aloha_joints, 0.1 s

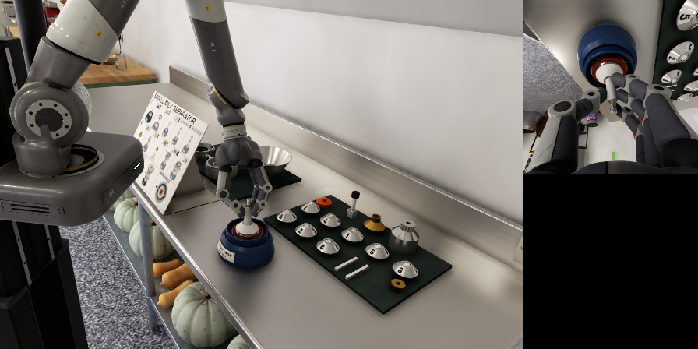R joints -24 26 20 133 -70 47 59, 407 168 135, 25 -33 -91, 91 40 10, 12, tips 0 -17 175, 30 9 176, 0 18 178, -30 10 176. Torso joints 916. Base. Camera 489 -637 620, -6 90 -44, 99 9 6
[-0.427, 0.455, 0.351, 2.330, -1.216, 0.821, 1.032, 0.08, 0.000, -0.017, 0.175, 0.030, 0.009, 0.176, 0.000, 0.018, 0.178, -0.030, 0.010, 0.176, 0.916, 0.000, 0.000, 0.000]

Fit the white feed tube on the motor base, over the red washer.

[-0.429, 0.463, 0.347, 2.331, -1.227, 0.811, 1.049, 0.00, 0.000, -0.012, 0.173, 0.030, 0.009, 0.176, 0.000, 0.007, 0.174, -0.030, 0.010, 0.176, 0.915, 0.000, 0.000, 0.000]
